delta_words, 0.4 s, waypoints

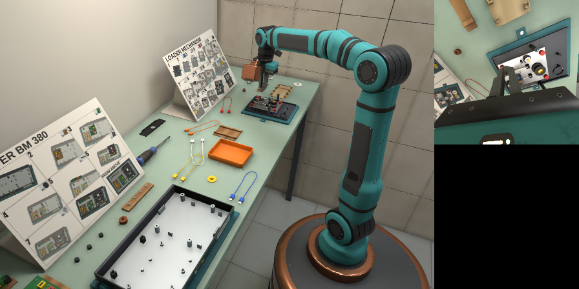R 207 673 1368, -1 100 1, 81 1 -59, 11. Base. Camera 1613, 0 59 81, 100 0 0

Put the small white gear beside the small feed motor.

R right 30 down 14 near 24 ccw 4 tipright 1 close 3 B500500500
